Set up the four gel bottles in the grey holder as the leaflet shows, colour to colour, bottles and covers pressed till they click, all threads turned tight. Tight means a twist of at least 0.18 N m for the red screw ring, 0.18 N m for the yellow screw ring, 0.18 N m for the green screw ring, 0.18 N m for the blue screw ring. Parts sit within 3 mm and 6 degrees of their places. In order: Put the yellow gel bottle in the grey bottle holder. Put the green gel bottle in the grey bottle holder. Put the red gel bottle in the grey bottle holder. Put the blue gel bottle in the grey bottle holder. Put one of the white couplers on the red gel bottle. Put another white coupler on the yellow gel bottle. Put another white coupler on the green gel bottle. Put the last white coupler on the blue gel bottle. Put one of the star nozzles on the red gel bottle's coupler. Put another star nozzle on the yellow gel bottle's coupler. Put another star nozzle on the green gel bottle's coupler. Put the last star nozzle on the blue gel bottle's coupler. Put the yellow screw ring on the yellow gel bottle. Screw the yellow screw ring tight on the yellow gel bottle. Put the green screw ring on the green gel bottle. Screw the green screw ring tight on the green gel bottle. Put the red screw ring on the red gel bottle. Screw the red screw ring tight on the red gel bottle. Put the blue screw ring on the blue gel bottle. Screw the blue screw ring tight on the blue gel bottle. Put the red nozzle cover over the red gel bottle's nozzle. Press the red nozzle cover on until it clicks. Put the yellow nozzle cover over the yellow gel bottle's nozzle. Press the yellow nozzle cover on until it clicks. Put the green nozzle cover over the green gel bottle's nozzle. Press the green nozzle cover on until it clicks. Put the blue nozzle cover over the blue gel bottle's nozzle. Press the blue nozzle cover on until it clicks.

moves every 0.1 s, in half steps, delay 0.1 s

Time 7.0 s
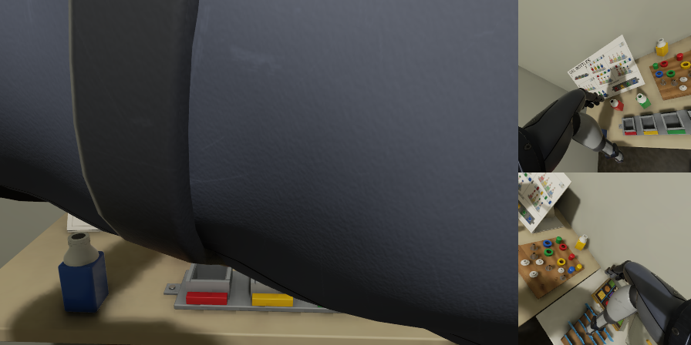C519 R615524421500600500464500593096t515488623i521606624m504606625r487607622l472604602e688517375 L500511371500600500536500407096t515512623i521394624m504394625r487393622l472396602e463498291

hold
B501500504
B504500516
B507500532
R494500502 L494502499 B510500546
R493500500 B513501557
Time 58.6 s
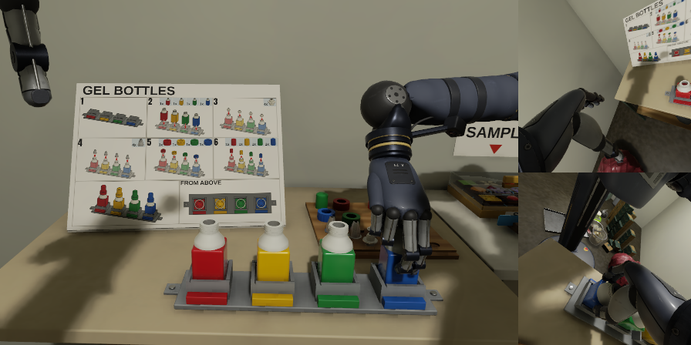C519 R554575379500600502497502400038t514517624i524571625m506571624r490543556l478542551e627522415 L456511327500600500574500433096t515512623i521394624m504394625r487393622l472396602e459498239

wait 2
R499516503
R499506503
R499500503
R499494503
R499492503
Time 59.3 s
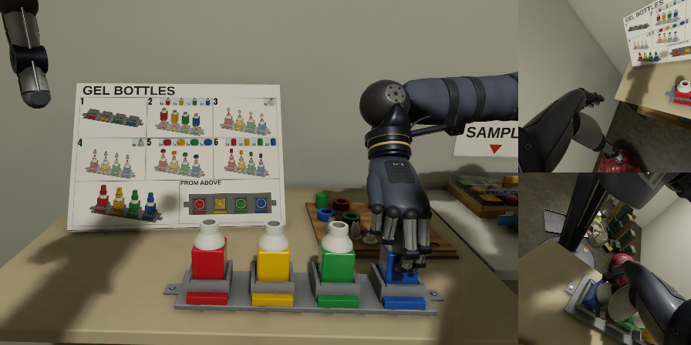C519 R554574379501600502498502400039t514518624i524572625m506572625r490543556l478542551e627522415 L456511327500600500574500433096t515512623i521394624m504394625r487393622l472396602e459498239

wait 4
R498494501t502521496i499489498m500490497
Rt500499500i500499500m500499500
Rt500499500i500501500m500501500
Rt500498500i500503500m500502500
Rt500497500i500503500m500503500
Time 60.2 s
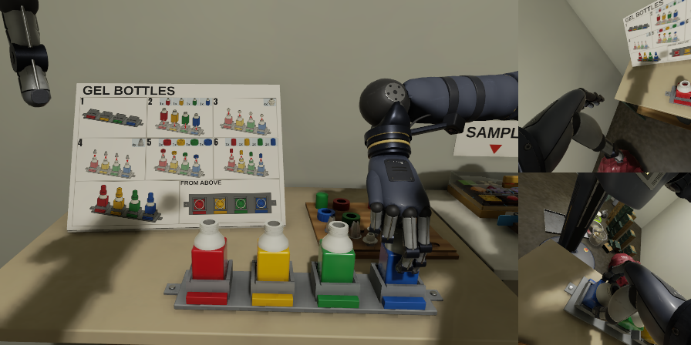C519 R553574379501600502497502400044t514516625i524575626m506574626r490543556l478542551e627521415 L456511327500600500574500433096t515512623i521394624m504394625r487393622l472396602e459498239

Rt500493500i500507500m500507500r500499502l500499501
Rt501491500i500510500m500511500r500497503l501497503
Rt501494500i500507500m500508500r500498506l500499504
Rr500499504l500499503
Rt500500499l501499505
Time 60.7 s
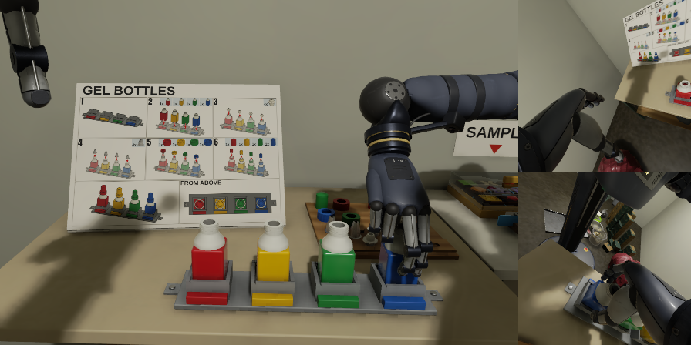C519 R553573380501600502497502400062t515507625i524585626m506585626r490540561l478540555e627521415 L456511327500600500574500433096t515512623i521394624m504394625r487393622l472396602e459498239

Rt500501500r500500502
Rr500500502l501500504
Rr500500502l500500502
Rr500500502
Rr500500502
R500490500r500500502
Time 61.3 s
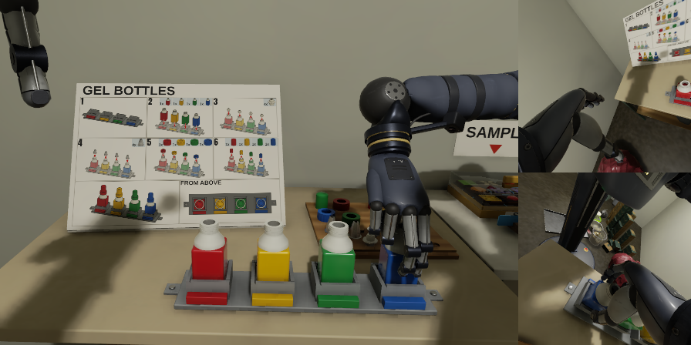C519 R553573380501600502497502400061t515508625i524585626m506585626r490540565l479539560e627521415 L456511327500600500574500433096t515512623i521394624m504394625r487393622l472396602e459498239

R500474500e501486502
R500466500e497480502
R502468499
R502478499
R500490500
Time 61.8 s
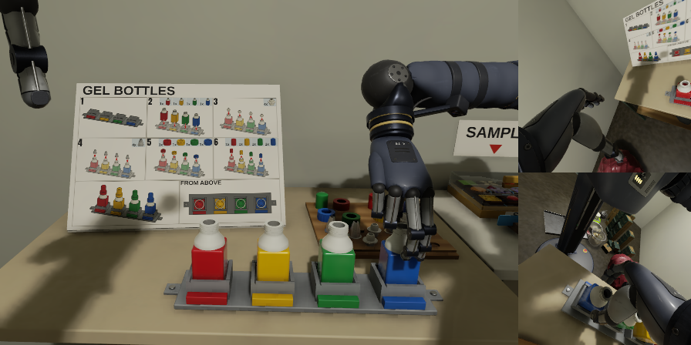C519 R554566379501600502497502400061t515508625i524585626m506585626r490540566l479539560e627518416 L456511327500600500574500433096t515512623i521394624m504394625r487393622l472396602e459498239

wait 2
Rt500499500i499502500m500499499
Rt500495501i498507501m499488496
Rt500488500i495514500m498470481
Rt500483499i493516498m499464463
Rt500485498i493512497m501474460
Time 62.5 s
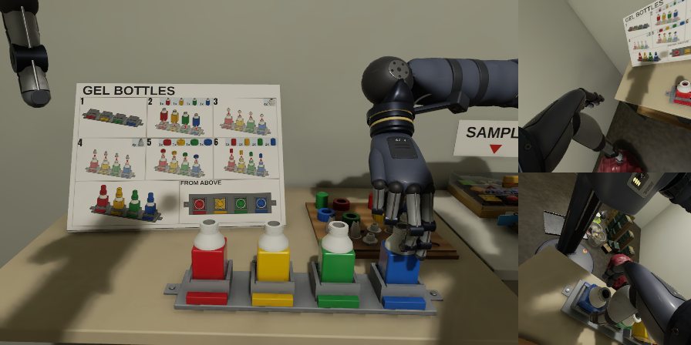C519 R553566379501600502497502400064t515500625i520596626m504562613r490540566l479539560e627518416 L456511327500600500574500433096t515512623i521394624m504394625r487393622l472396602e459498239

R501498502i496507498
hold
Rm500499494
Rm500500495
hold
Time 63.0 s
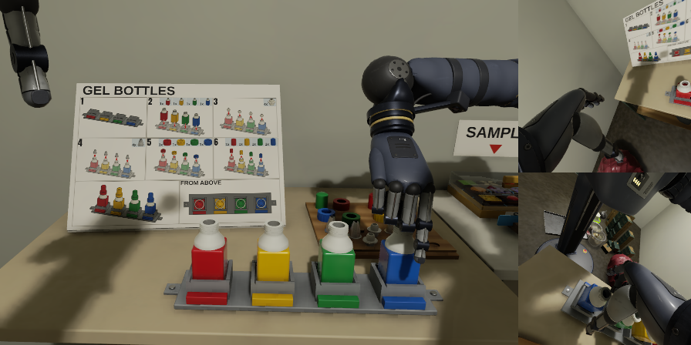C519 R554566380501600502497502400072t515488623i515606624m506543577r490540566l479539560e627518416 L456511327500600500574500433096t515512623i521394624m504394625r487393622l472396602e459498239

hold
hold
R500478500t500513502i500492502
R502458506499502498500t500516502i500488502
R509456537499508498500t500514501i500488501
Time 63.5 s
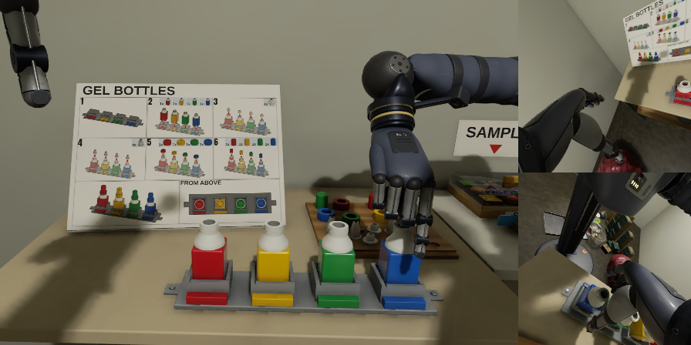C519 R554563380501600502497502400062t515495625i515601625m506544574r490540566l479539560e627517416 L456511327500600500574500433096t515512623i521394624m504394625r487393622l472396602e459498239

R516468570498514501500t500509500i500488500
R516480592498512501500t500509500i500489500
R513490601500508500500t500511500i500489500
R508496604500504500500t500509500i500489500e498490501
R506500603500504500500t500509500i500488500
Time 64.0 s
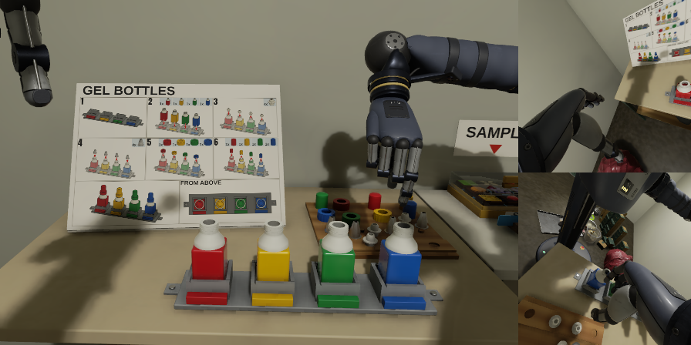C519 R557556401500600500488500401035t515513625i515581626m506544574r490540566l479539560e632515415 L456511327500600500574500433096t515512623i521394624m504394625r487393622l472396602e459498239

R506514594500504500500t500508500i500488500
R508534583t500508500i500494500
R506556561502502499500t500504500i500495500
R502568537t500505500
R501558516t501510498i501489498m500500499r500500499l500500499
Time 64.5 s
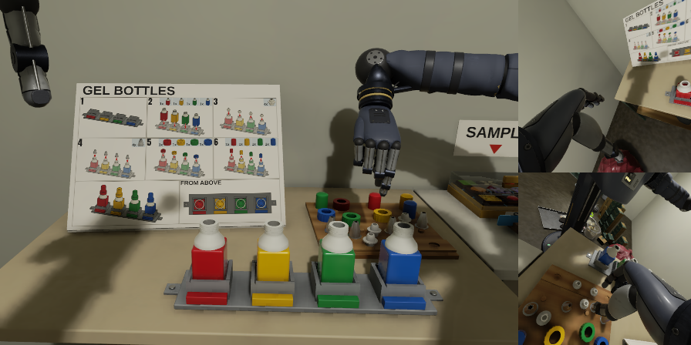C519 R559567424501600499485500401017t515524625i515568626m506543574r490540566l479539560e628518415 L456511327500600500574500433096t515512623i521394624m504394625r487393622l472396602e459498239

R500540504t500503499i500499499m501500500r499500500l500501500
R500522500i499502500m500500501r499500500
Rm500500501r500500501l500500501
hold
hold
hold
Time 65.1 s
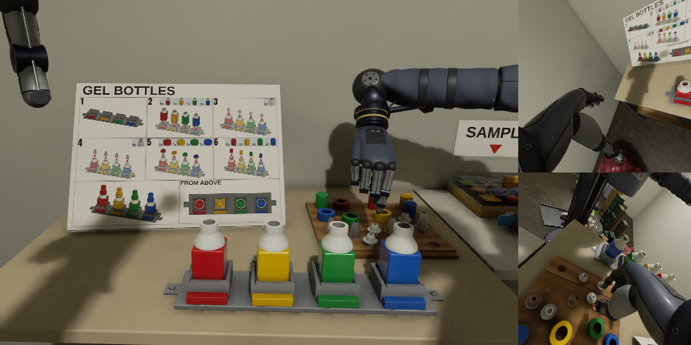C519 R559573424501600500485500401013t515527624i515567625m506543575r490540566l478539560e628520415 L456511327500600500574500433096t515512623i521394624m504394625r487393622l472396602e459498239

R499516498
R498534497
R498542497e499506498
R499538498
R500528500
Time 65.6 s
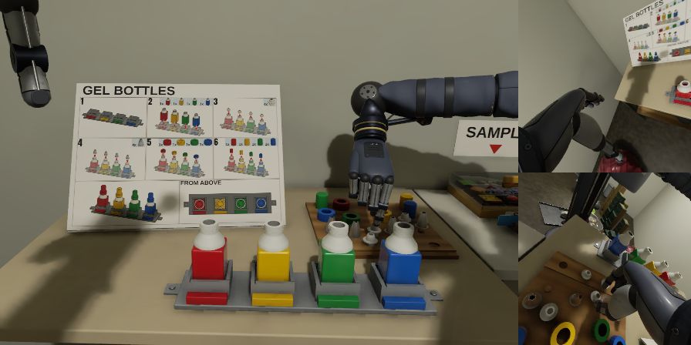C519 R558580424501600500485500401013t515527624i515567625m506543575r490540566l478539560e627521415 L456511327500600500574500433096t515512623i521394624m504394625r487393622l472396602e459498239

R500518500
R500508500
hold
hold
Rt500503500i500496500
Rt499504500i500495500
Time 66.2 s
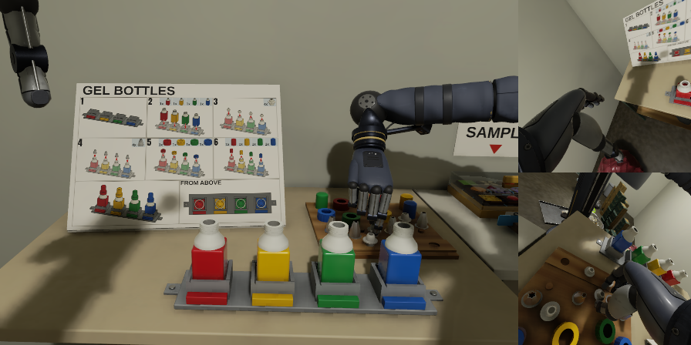C519 R558583424501600500485500401013t515527624i515567625m506543575r490540566l478539560e627522415 L456511327500600500574500433096t515512623i521394624m504394625r487393622l472396602e459498239

Rt500504500i501495500
Rt500504500i501495500
Rt500503500i500495500
R500500500t500503500i500495500
Rt500499500i500498500
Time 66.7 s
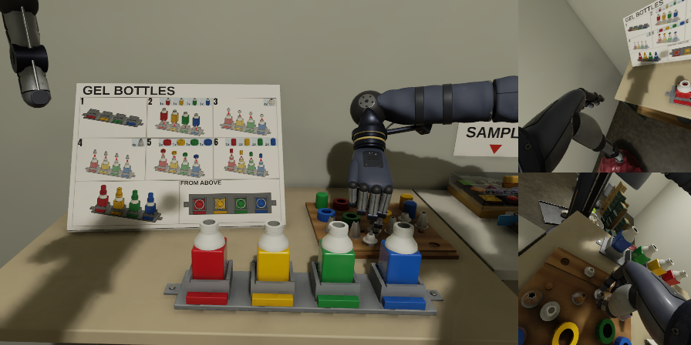C519 R558583424501600500485500401004t515532624i516560626m506543575r490540566l478539560e627522415 L456511327500600500574500433096t515512623i521394624m504394625r487393622l472396602e459498239

Rt500502499i500497499m500500498r500500498l501500499
Rm500500497r500500497l501500498
Rt500505499i500497499l501500497
Rm500500498r500500498
Rm500500498l500501499
Rt500503499
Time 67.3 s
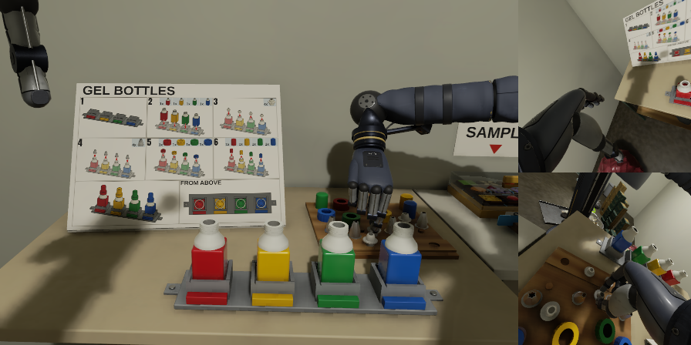C519 R558583424501600500485500401004t515532624i516559626m506544571r490540563l479540557e627522415 L456511327500600500574500433096t515512623i521394624m504394625r487393622l472396602e459498239

hold
R500494500
R500484500
R499468498
R492456495
R469450482
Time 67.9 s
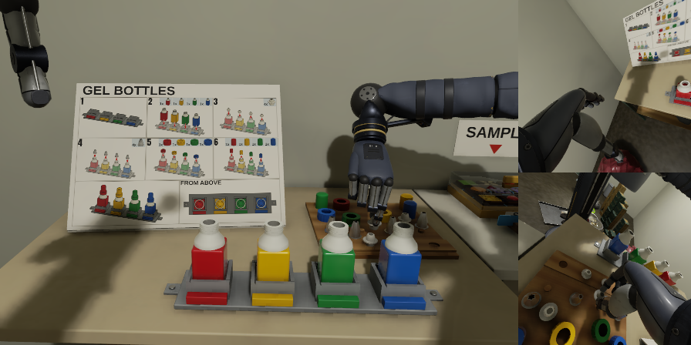C519 R558577423501600500485500401004t515532624i516559626m506544570r490540563l479540557e627521415 L456511327500600500574500433096t515512623i521394624m504394625r487393622l472396602e459498239

R443450467
R425460458
R418468453e440490503
R417470451e436486501
R418470453
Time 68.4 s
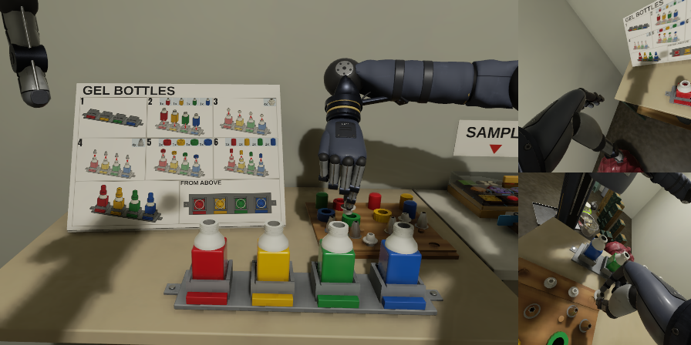C519 R538566412501600500485500401004t515532624i516559626m506544570r490540563l479540557e613518416 L456511327500600500574500433096t515512623i521394624m504394625r487393622l472396602e459498239

R418472453
R415472452499500503500
R415472452
R417472451e424482482
R417472451
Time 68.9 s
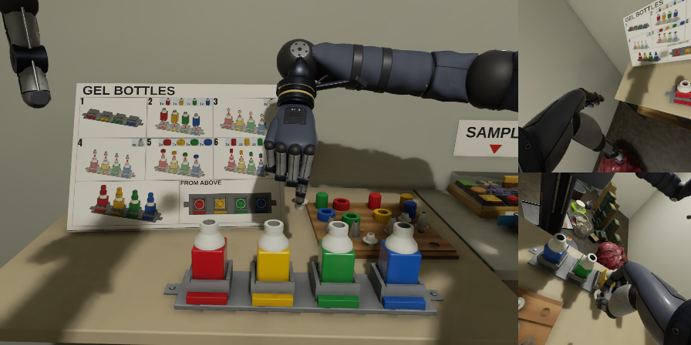C519 R515558399500600500485500401004t515532624i516559626m506544570r490540563l479540557e592515413 L456511327500600500574500433096t515512623i521394624m504394625r487393622l472396602e459498239

R418470453
R418470453
R418472453
R418476453e419478452
R424482456
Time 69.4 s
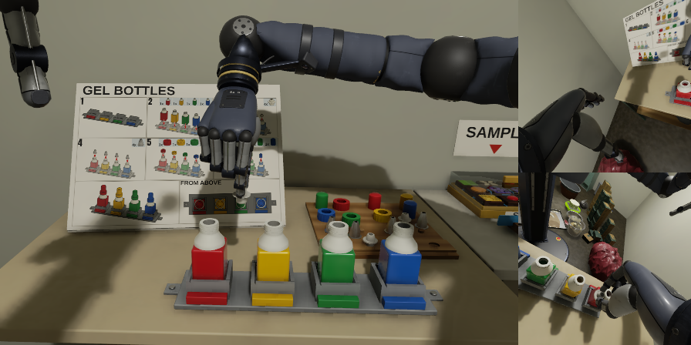C519 R495551388500600500485500401004t515532624i516559626m506544570r490540563l479540557e574512405 L456511327500600500574500433096t515512623i521394624m504394625r487393622l472396602e459498239

R450502470
R478522488
R497520499
R501508502
hold
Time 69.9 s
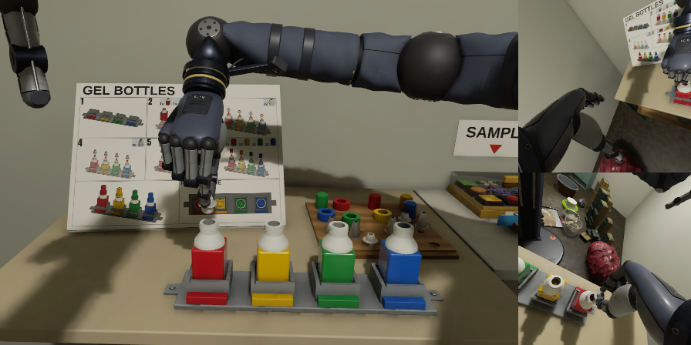C519 R486553382500600500485500401004t515532624i516559626m506544570r490540563l479540557e562511397 L456511327500600500574500433096t515512623i521394624m504394625r487393622l472396602e459498239

hold
hold
hold
hold
R502510499
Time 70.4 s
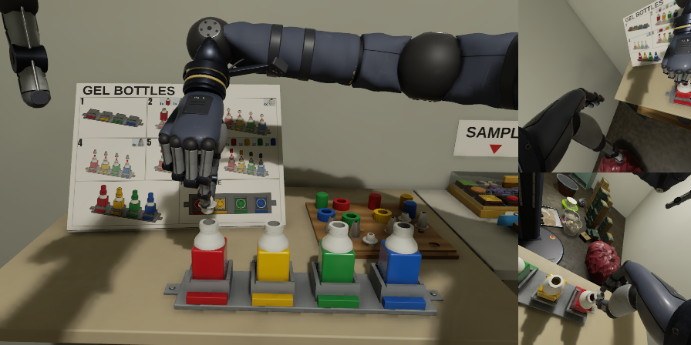C519 R485553382500600500485500401004t515532624i516559626m506544570r490540563l479540557e562511397 L456511327500600500574500433096t515512623i521394624m504394625r487393622l472396602e459498239

R502518499
R502524499
R502522499
R500518500
R500514500
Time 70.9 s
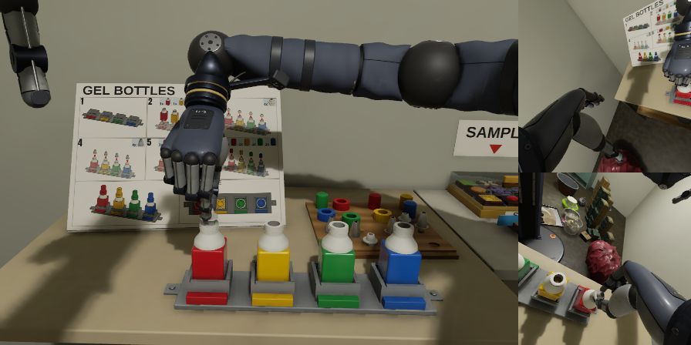C519 R486559382500600500485500401004t515532624i516559626m506544570r490540563l479540557e563514397 L456511327500600500574500433096t515512623i521394624m504394625r487393622l472396602e459498239

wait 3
Rt500502500
Rt500501500i500499500
Rt500499500i500501500
Rt500498500i500502500
Rt500497500i499504500
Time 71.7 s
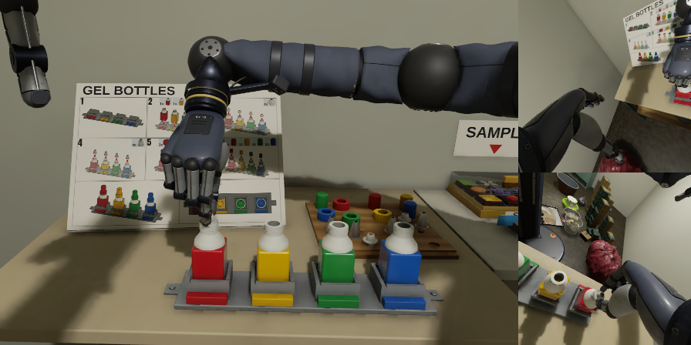C519 R486560382500600500485500401006t515531624i516559626m506544570r490540563l479540557e563515397 L456511327500600500574500433096t515512623i521394624m504394625r487393622l472396602e459498239

Rt500496500i499505500
Ri499507500m500500502r500500501l500500501
Rr500500502
Ri500503500m500500502l500500502
Rm500500502r500500502
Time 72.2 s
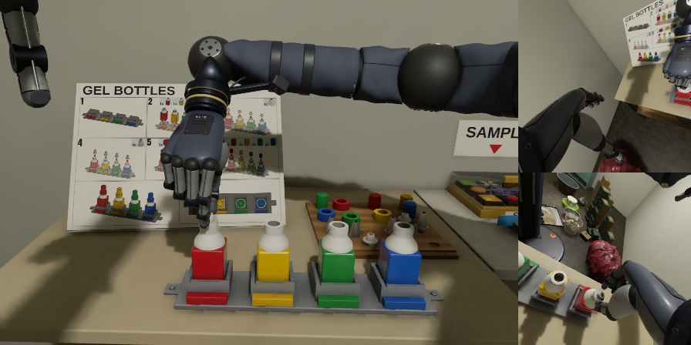C519 R486560382500600500485500401013t515527624i515567626m507544573r490540565l478540559e563515397 L456511327500600500574500433096t515512623i521394624m504394625r487393622l472396602e459498239

Rl500499501
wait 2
R510480505
R526462512500502500500
R554472525500504500500e556488543
R578496536499506498500e584500553
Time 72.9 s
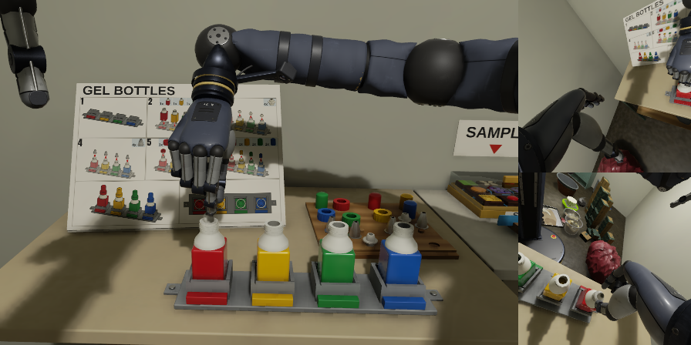C519 R492555385500600500484500401013t515527624i515567626m507544574r490540566l478539559e569513402 L456511327500600500574500433096t515512623i521394624m504394625r487393622l472396602e459498239

R589508543499506498500e593506552
R591512542500506500500e596512546
R590512540500506500500e598512537
R590512540499506498500e592510529
R589512543499506498500e588506522
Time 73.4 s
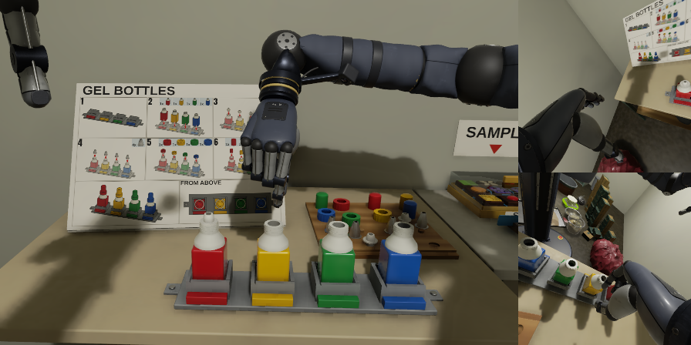C519 R516557396500600500478500403013t515527624i515567626m507544574r490540566l478539559e595515414 L456511327500600500574500433096t515512623i521394624m504394625r487393622l472396602e459498239

R589514543499508498500e593506516
R588512541500508500500e590504511
R588510541500506500500e589502505
R588512541499506498500e585498500
R587516539499506498500
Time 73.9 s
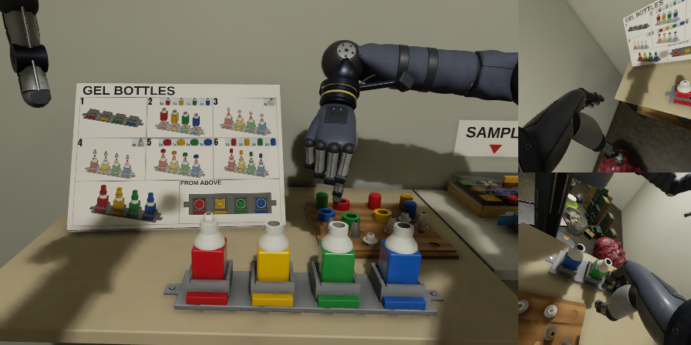C519 R540561407500600500471500404013t515527624i515567626m507544574r490540566l478539559e620516416 L456511327500600500574500433096t515512623i521394624m504394625r487393622l472396602e459498239

R574530534500504500500
R558546527500504500500
R534550516
R513542506
R501524502
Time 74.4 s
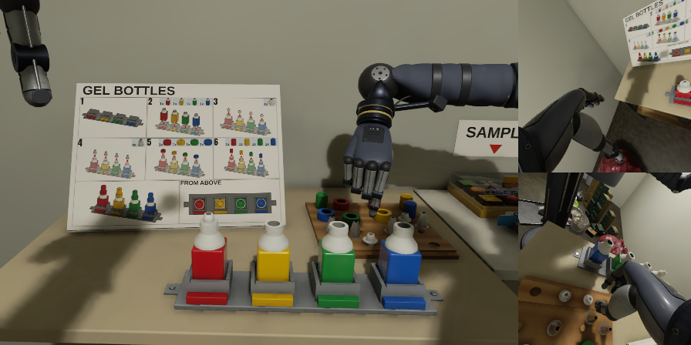C519 R554572413500600500468500405013t515527624i515567626m507544574r490540566l478539559e632519415 L456511327500600500574500433096t515512623i521394624m504394625r487393622l472396602e459498239

R500508500
hold
hold
R500500500
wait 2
R500516500
R501534502
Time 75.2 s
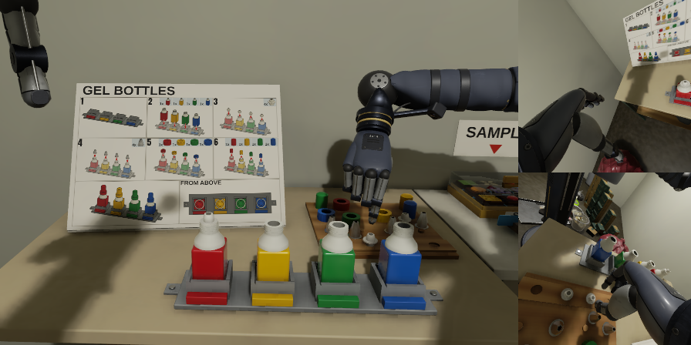C519 R554573413500600500468500405013t515527624i515567626m507544574r490540566l478539559e632519415 L456511327500600500574500433096t515512623i521394624m504394625r487393622l472396602e459498239

R501542502
R500538500
R499528498
R500518500
R500508500
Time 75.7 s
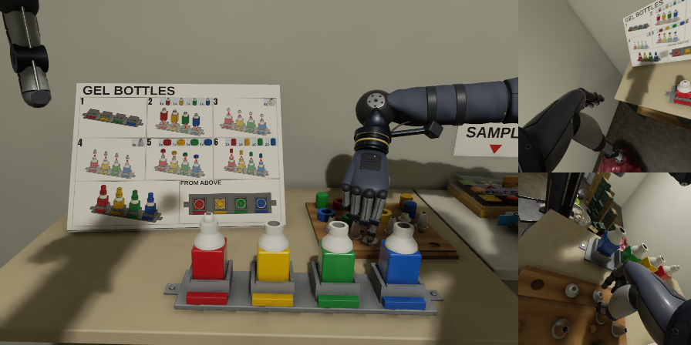C519 R553582414500600500468500405013t515527624i515567626m507544574r490540566l478539559e631523414 L456511327500600500574500433096t515512623i521394624m504394625r487393622l472396602e459498239

hold
R500500500
hold
Rt500504500i500495500
Ri500494500
Rt500504500i500494500
Rt500504500i501494500
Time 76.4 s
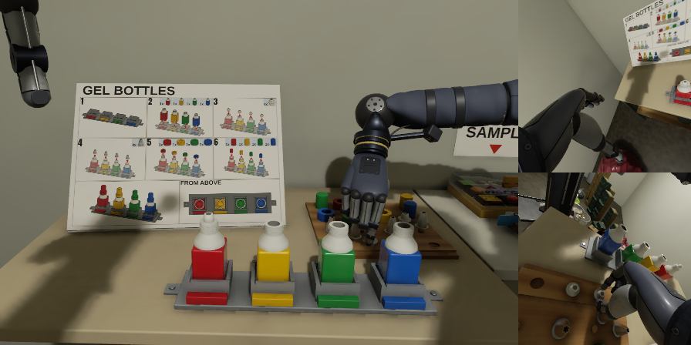C519 R553583414500600500468500405008t515530624i515562626m507544574r490540566l478539559e631523414 L456511327500600500574500433096t515512623i521394624m504394625r487393622l472396602e459498239

Ri501494500
Rt500504500i501493500
Rt500502499i500496498
Rm500500498r500500498l501500499
Rt501503499l501501498
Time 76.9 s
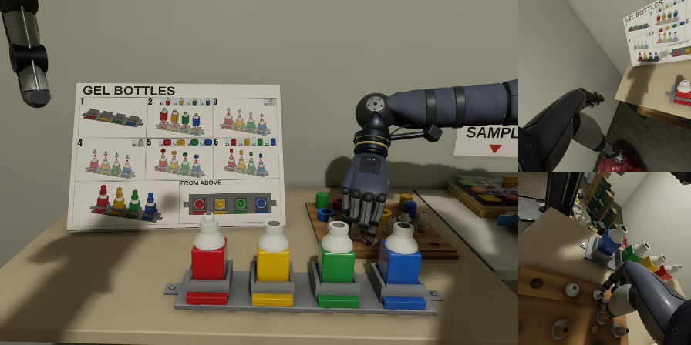C519 R553583414500600500468500405004t515532625i516558627m506544574r490540566l478539559e631523414 L456511327500600500574500433096t515512623i521394624m504394625r487393622l472396602e459498239

Rm500500497r500500498
Rr500501498
hold
hold
R500492500
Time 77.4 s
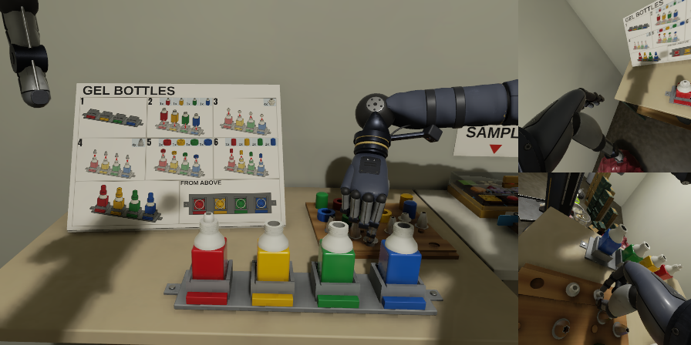C519 R553583414500600500468500405004t515532624i516558625m507544571r490541563l479540557e631523414 L456511327500600500574500433096t515512623i521394624m504394625r487393622l472396602e459498239

R499484498
R490474492e497488502
R476466482e484484505
R452456466
R432452453
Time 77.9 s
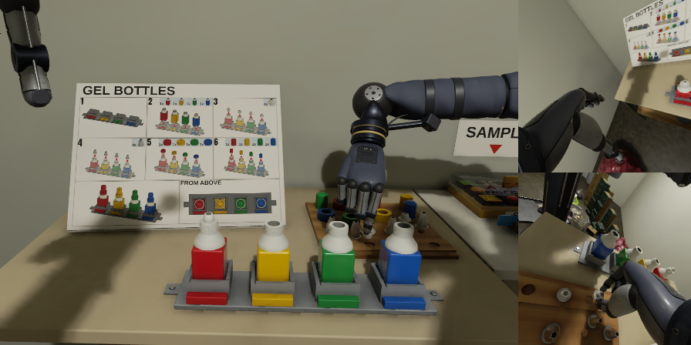C519 R548575410500600500468500405004t515532624i516558625m507544571r490541563l479540557e628521415 L456511327500600500574500433096t515512623i521394624m504394625r487393622l472396602e459498239

R423450447
R423448447
R425448446e433480503
R425448446
R425448446
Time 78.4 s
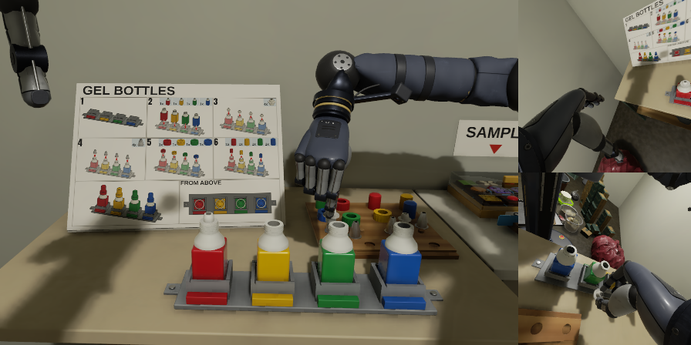C519 R527561395500600500468500405004t515532624i516558625m507544571r490541563l479540557e609517416 L456511327500600500574500433096t515512623i521394624m504394625r487393622l472396602e459498239

R425450446
R425450446e425476486
R430458450e425472484
R452486466e454490487
R478516484
